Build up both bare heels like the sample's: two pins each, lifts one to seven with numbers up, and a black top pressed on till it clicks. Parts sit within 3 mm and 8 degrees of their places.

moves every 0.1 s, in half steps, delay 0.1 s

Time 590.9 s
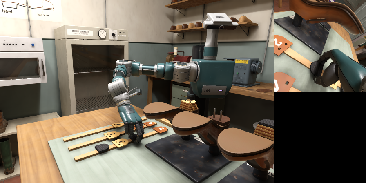C512 R496586427500600499557499418040t515519624i524574625m506574625r490540564l479539558e480523525

Rr500500497
R502496501l501500498
R501482503t501511498i500494499m499495499r500500497l500500498
R503466503t501508499i500495499m500497499l500500498e500506506
R507446505t501506499i500497499r500501497l500501498
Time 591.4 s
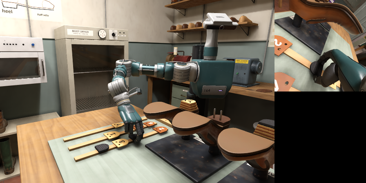C512 R496585427500600499557499418039t515519624i524573626m506574625r490540560l479539555e480523526

R514432507502500501500t500505499m500498499r500501499
R526420516t500504500r500502500l500501500
R538410523t500508499i499496500
R543406527t501512498i499494499m500495499r500501500l500501500
R547408528500502500500t501515497i499493499m500494499r499501498l500501499
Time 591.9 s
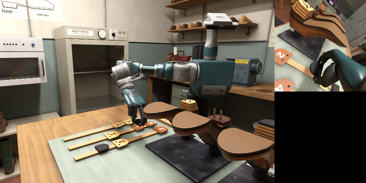C512 R500566430500600500557500418041t515518625i524573625m506574625r490542559l479540553e480523529

R554410522t501513498
R563416515t501512498l500501498
R577430499t501510499i500494499m500495499r500501499
R588446486t501509499i500495499m500496499
R588466475t501508499
